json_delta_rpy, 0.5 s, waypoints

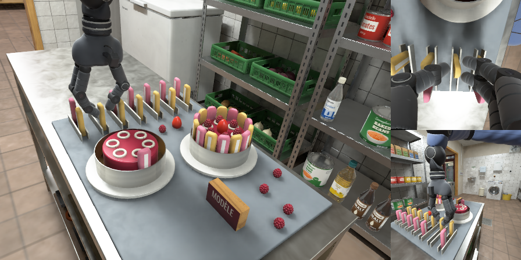R 623 154 85, -5 1 -100, -99 9 5, 20, tips 0 -22 176, 15 20 178, -15 20 178. Base. Camera 370 -438 434, 59 59 -55, 74 -66 9

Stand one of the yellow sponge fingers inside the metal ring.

{"arm": {"position": {"x": -0.1, "y": -0.5, "z": 0.2}, "rotation": {"roll": 0.1, "pitch": -0.1, "yaw": 0.0}, "grip": 0.06, "thumb": {"thumb_x": 0.0, "thumb_y": 5.8, "thumb_z": 0.0}, "index": {"index_x": 0.0, "index_y": -6.9, "index_z": 0.0}, "middle": {"middle_x": 0.0, "middle_y": -5.0, "middle_z": 0.0}}}
